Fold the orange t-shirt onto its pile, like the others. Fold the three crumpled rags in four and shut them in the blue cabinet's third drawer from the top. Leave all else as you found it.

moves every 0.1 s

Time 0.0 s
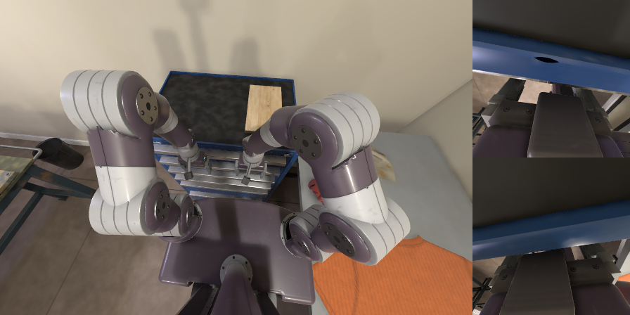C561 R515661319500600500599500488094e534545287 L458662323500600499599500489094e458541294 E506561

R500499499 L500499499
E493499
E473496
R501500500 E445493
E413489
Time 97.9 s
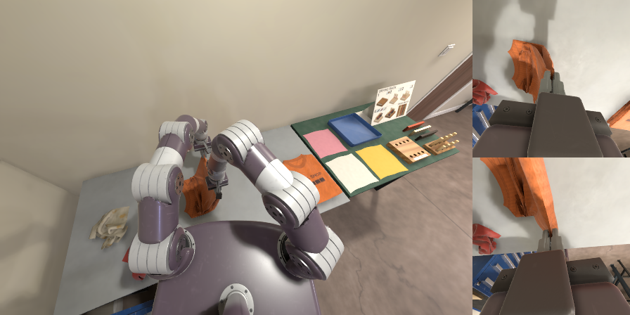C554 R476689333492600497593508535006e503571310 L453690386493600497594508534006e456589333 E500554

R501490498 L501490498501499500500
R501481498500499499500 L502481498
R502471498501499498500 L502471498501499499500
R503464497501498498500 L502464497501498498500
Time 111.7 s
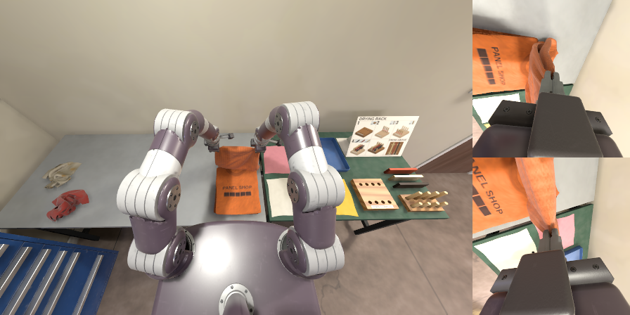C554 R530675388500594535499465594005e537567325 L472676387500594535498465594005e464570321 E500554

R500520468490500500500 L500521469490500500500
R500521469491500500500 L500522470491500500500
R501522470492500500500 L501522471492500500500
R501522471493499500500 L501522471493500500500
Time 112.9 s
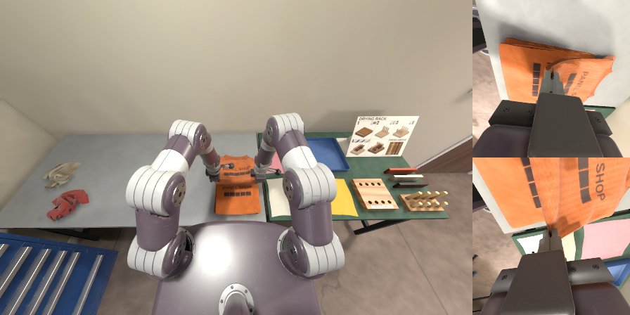C554 R531703355500600508498492600005e534580330 L473705354500600507498493600004e467582324 E500554

R501521471497500500500 L501522472
R500521471498500500500 L500522472498500500500
R500521472498500500500 L500522472
R500521472 L501521472498500500500
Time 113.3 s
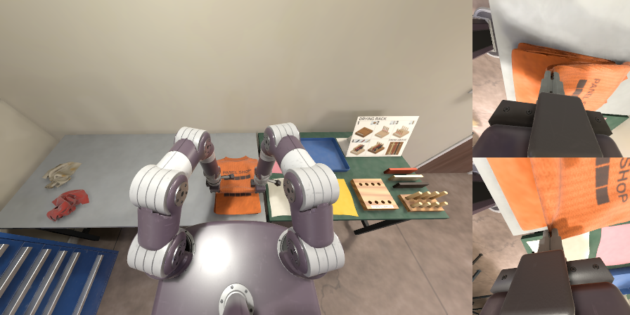C554 R531714343500600504499496600005e533587328 L473715341500600503498497600004e469588325 E500554

R500521471498500500500 L501521473
R501521470 L501521473499500500500
R501521471 L500521473499500500500
R501520472499500500500 L500520472
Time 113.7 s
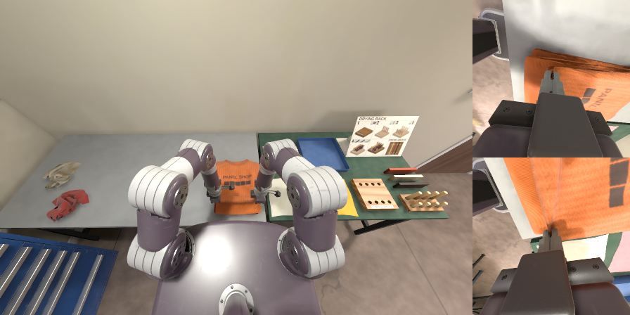C554 R531722333500600502499498600005e533596320 L473724332500600501498499600004e470597320 E500554

R501518473498500500500 L501518474499500500500
R501514478 L500515479
R501510484 L500511484499500500500
R500505491 L500505491
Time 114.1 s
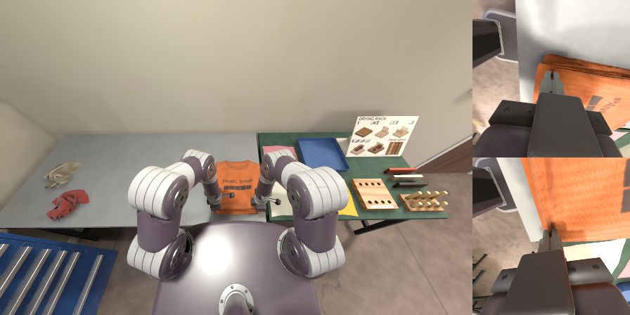C554 R531729324500600501498499600005e533602315 L474730323500600500498500600004e471603315 E500554

R500502495
R500500497499500499500
L499500498
hold
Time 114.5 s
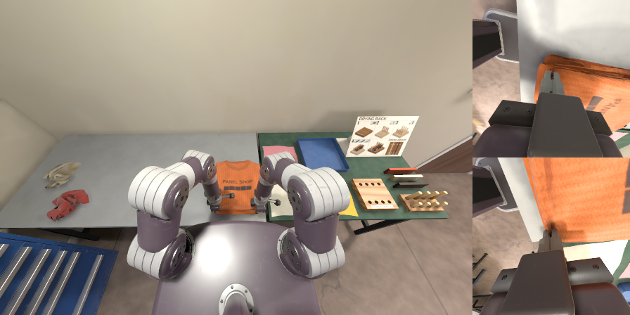C554 R531729324500600500498500600005e533603313 L473731323501600501498499600004e471603315 E500554

hold
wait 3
Le499502495
hold
L500500498
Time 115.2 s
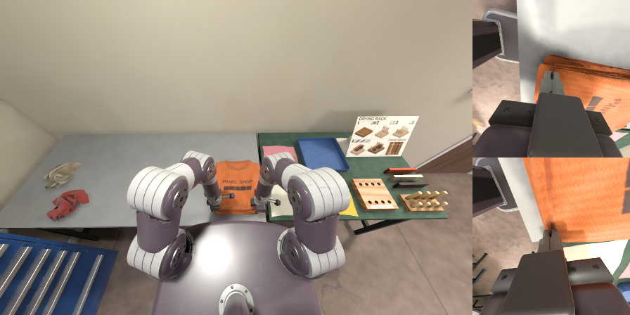C554 R531729324500600500498500600005e533603313 L474731323500600501498499600004e471603314 E500554

hold
hold
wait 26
Re499499510
Re498500509 L500500498
